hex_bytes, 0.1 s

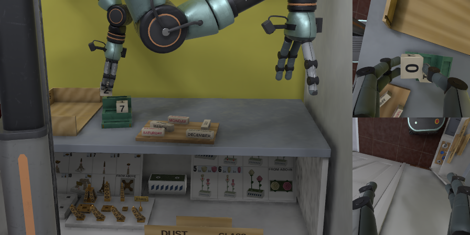R 259 232 1044, 0 100 0, -20 0 98, 126, tips 0 -75 146, 12 74 147, -12 74 147. L -241 364 1629, -25 97 5, -15 -9 98, 35, tips 0 27 145, 12 -25 146, -12 -25 146. Base. Camera 519, 0 29 96, 100 1 0

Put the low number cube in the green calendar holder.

8048007FE8008008000008008008008008008008008008007CC8BE8AB7BB7CB83AD60800800800800800800800800800800800800
